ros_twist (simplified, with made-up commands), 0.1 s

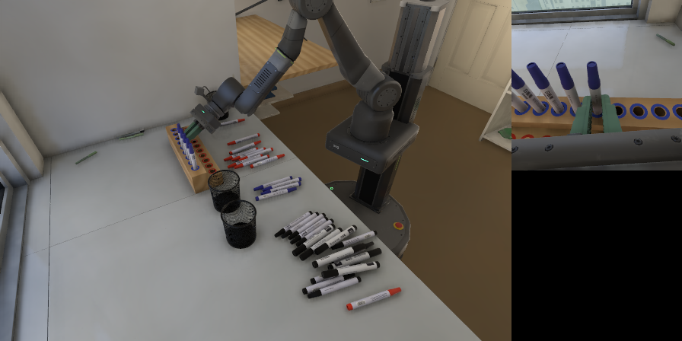R 673 -352 923, 85 -18 -50, -20 -98 1, 12. Base. Camera 1084 435 1503, -51 -56 -65, -71 70 -4

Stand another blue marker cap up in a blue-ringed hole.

twist: {linear: {x: 0.000, y: 0.000, z: 0.000}, angular: {x: 0.00, y: 0.00, z: 0.00}}
gripper: {position: 0.027}
cmd_vel: {linear: {x: 0.000, y: 0.000}, angular: {z: 0.00}}
